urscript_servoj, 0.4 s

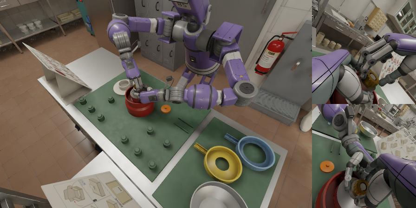R joints 135 40 -92 98 106 -59 -5, 532 -41 1046, 0 0 -100, 45 89 0, 42, tips 15 18 124, 24 75 125, 7 75 125, -10 40 65. L joints 106 48 -86 107 105 -11 52, 535 -35 1018, -20 -93 -29, -98 21 0, 25, tips 15 -19 124, 16 -73 125, 6 -45 63, -10 -43 56. Torso joints 378. Base. Camera 892 434 1585, -46 -44 -77, -66 75 -4
servoj([2.3648, 0.6917, -1.6129, 1.7059, 1.8484, -1.0310, -0.0938]) # right
rq_move(144) # right
set_thumb([0.015, 0.018, 0.124]) # right
set_index([0.024, 0.075, 0.125]) # right
set_middle([0.007, 0.075, 0.125]) # right
set_ring([-0.010, 0.040, 0.065]) # right
servoj([1.8508, 0.8344, -1.5045, 1.8621, 1.8372, -0.1903, 0.9144]) # left
rq_move(189) # left
set_thumb([0.015, -0.019, 0.124]) # left
set_index([0.016, -0.073, 0.125]) # left
set_middle([0.006, -0.045, 0.063]) # left
set_ring([-0.010, -0.043, 0.056]) # left
set_torso([0.378])
set_base([0.000, 0.000, 0.0000])

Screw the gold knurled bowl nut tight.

servoj([2.2011, 0.4414, -1.4018, 1.1927, 2.1797, -1.5667, -1.1667]) # right
rq_move(143) # right
set_thumb([0.016, 0.018, 0.124]) # right
set_index([0.023, 0.075, 0.125]) # right
set_ring([-0.010, 0.041, 0.065]) # right
servoj([1.8465, 0.8350, -1.5000, 1.8620, 1.8405, -0.1914, 0.9083]) # left
rq_move(227) # left
set_thumb([0.015, -0.029, 0.122]) # left
set_index([0.017, -0.063, 0.123]) # left
